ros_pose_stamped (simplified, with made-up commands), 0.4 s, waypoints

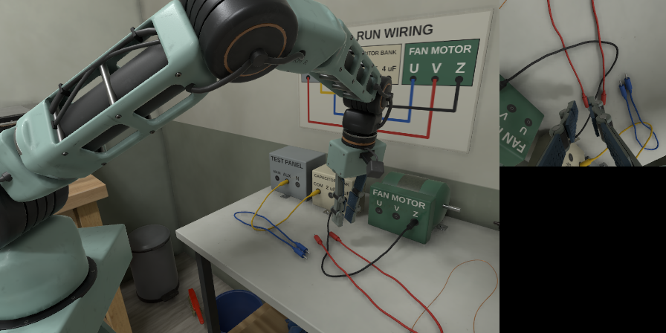R 554 235 80, -6 17 -98, -95 -31 0, 22. Base. Camera 330 -382 447, 3 94 -35, 100 -6 -8
pose: {position: {x: 0.5541, y: 0.2346, z: 0.0805}, orientation: {x: -0.807, y: 0.584, z: 0.075, w: 0.052}}
gripper: {position: 0.0217}
base: {forward: 0.0000, left: 0.0000, turn_left: 0.000}

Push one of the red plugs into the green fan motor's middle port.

pose: {position: {x: 0.5522, y: 0.2392, z: 0.0250}, orientation: {x: -0.815, y: 0.573, z: 0.071, w: 0.052}}
gripper: {position: 0.0223}
base: {forward: 0.0002, left: 0.0002, turn_left: 0.000}
